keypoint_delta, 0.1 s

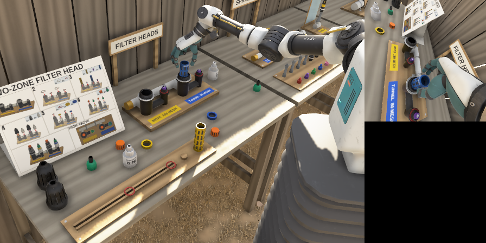R 62 811 1332, 1 100 0, -98 1 -20, 49, tips 15 15 124, 24 79 126, 7 79 126, -10 40 66, -21 40 59. Base. Camera 987, 4 65 76, 100 -6 0

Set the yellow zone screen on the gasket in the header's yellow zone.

R503476482505500500496500498t500497500i500502500m500502500r500500500l500500500
